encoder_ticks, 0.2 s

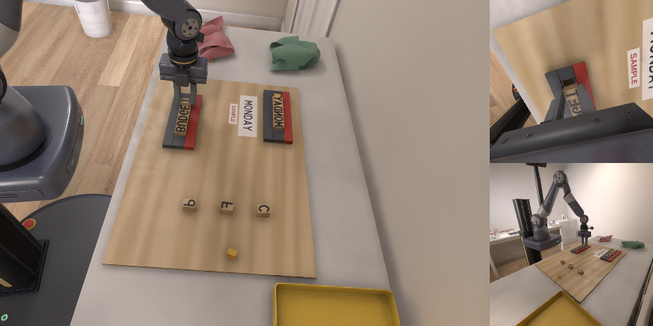R joints -26 44 101 0 35 -53, 420 176 45, 0 0 -100, 98 -18 0, 27. Torso joints 521. Camera 414 -495 647, 17 59 -79, 98 -15 10
1751,2544,3199,2048,2446,1440,27,521

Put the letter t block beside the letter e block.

1753,2551,3201,2048,2437,1439,19,521
